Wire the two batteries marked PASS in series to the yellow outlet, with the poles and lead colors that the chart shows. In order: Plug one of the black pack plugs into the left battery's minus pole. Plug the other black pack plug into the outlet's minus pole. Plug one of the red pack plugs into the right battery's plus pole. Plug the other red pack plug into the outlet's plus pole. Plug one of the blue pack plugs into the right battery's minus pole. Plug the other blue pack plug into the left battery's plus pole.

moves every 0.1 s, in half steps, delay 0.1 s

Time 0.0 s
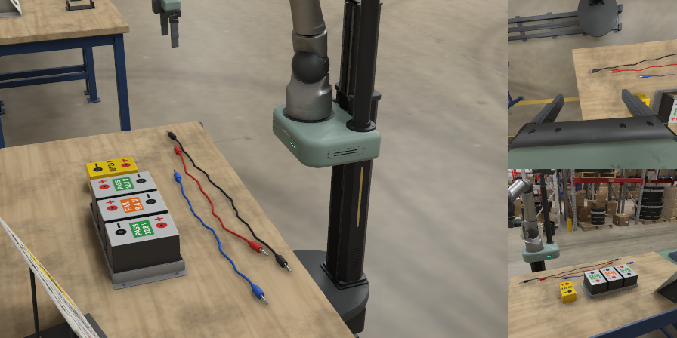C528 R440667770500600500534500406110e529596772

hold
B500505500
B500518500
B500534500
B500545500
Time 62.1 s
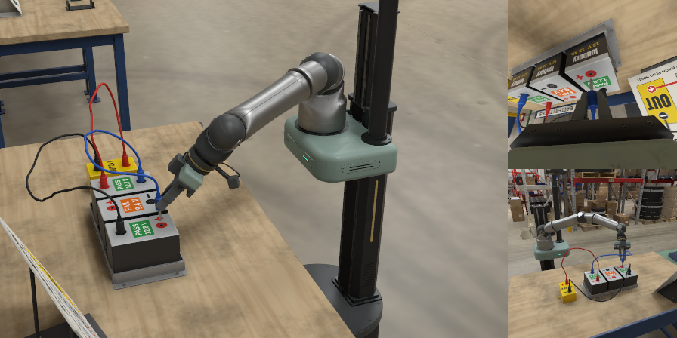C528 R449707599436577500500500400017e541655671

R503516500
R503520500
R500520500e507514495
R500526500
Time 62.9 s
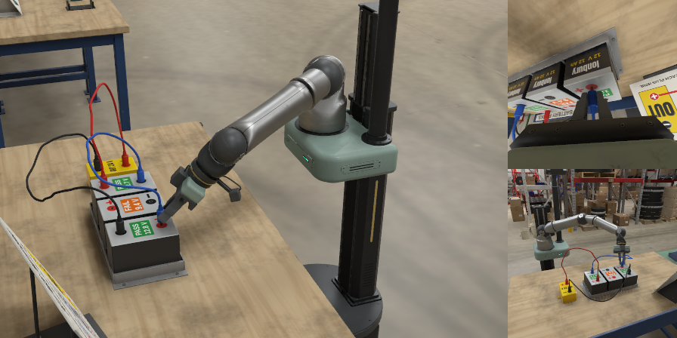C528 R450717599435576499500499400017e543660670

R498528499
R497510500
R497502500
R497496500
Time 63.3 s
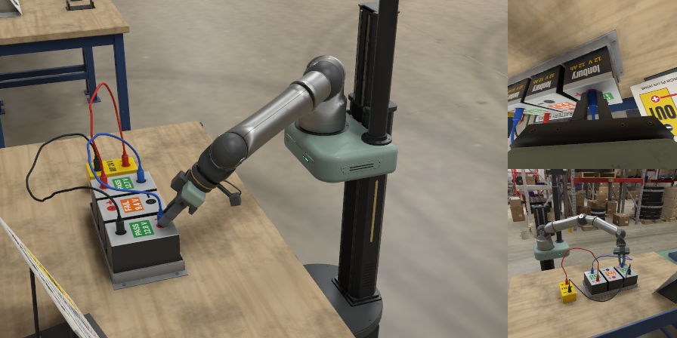C528 R450718599435576500500500400017e543660669

R499494502
hold
R500492500
hold
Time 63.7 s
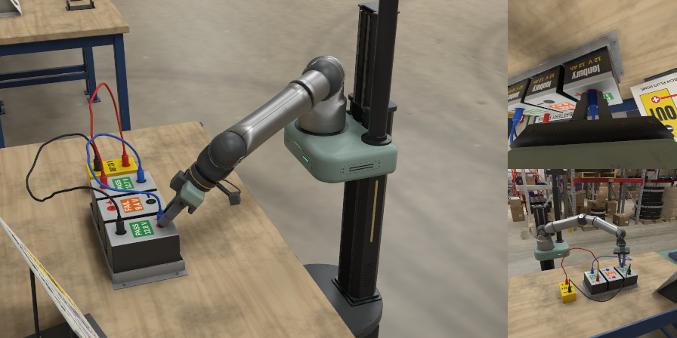C528 R450718599436577500500500400017e543660670

hold
R500500500500500500500
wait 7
R500500500500500500534
hold
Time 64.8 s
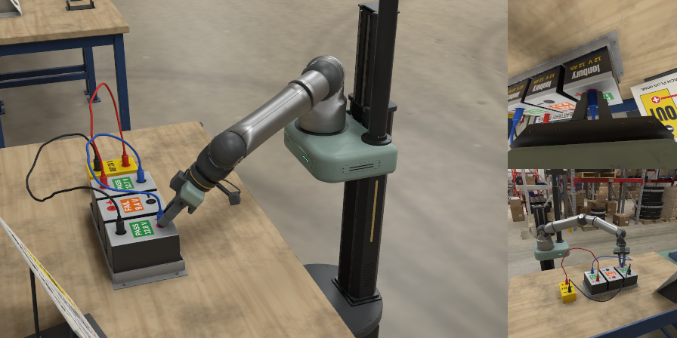C528 R450718599436577500499500400028e542660670

hold
hold
R503498500
R510484500
R523468500
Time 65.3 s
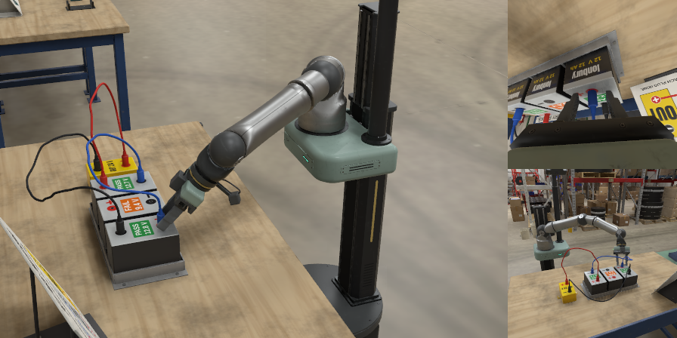C528 R450717599436577500499500400051e543659670

R540452504
R556442507502500501500
R572428512
R580426516
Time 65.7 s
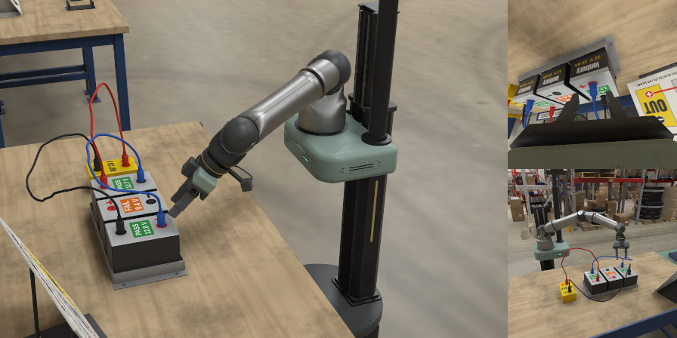C528 R460706600436577500500500400051e554649673

R573436518
R557454515
R538472510
R521482506
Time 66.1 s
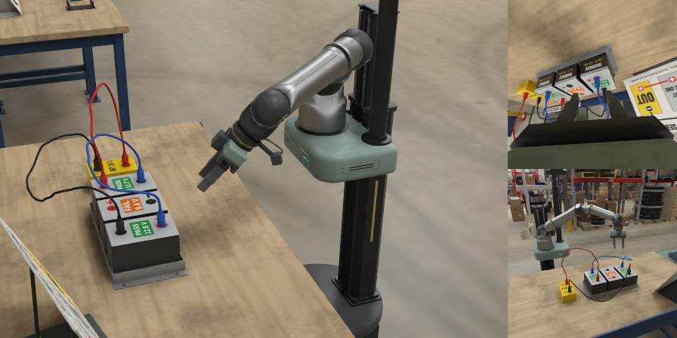C528 R475693604436577500500500400051e564641678

R509492502
hold
hold
hold
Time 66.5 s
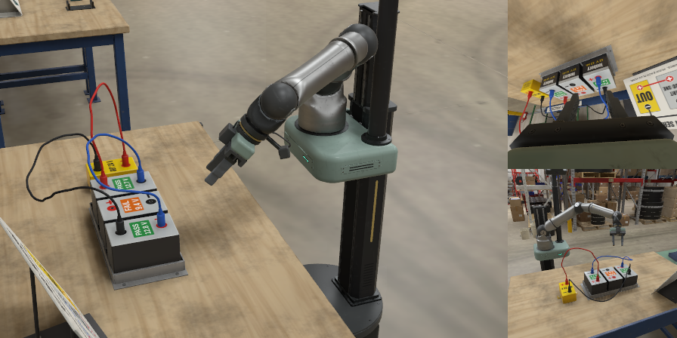C528 R476692604436577500500500400051e565640679

hold
hold
hold
hold
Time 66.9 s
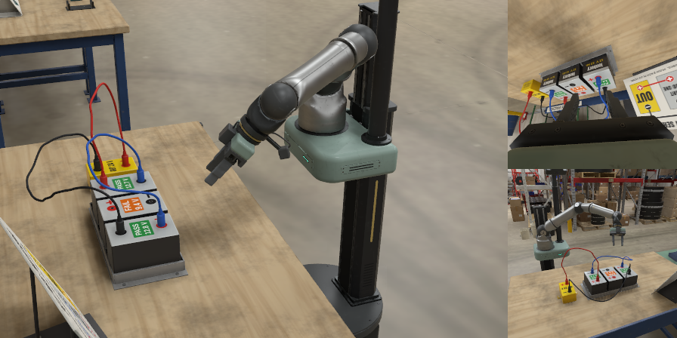C528 R476692604436577500500500400051e564640679

hold
hold
hold
hold
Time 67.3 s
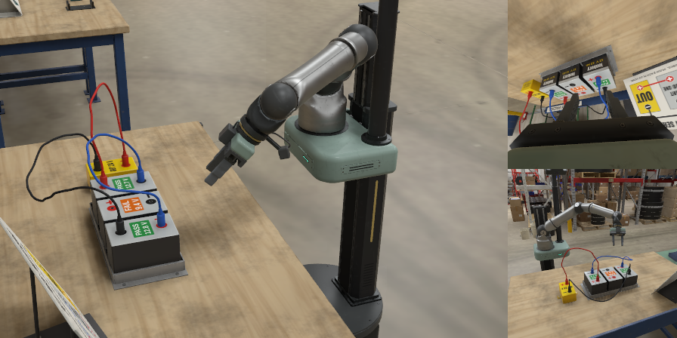C528 R476692604436577500500500400051e564640679

done
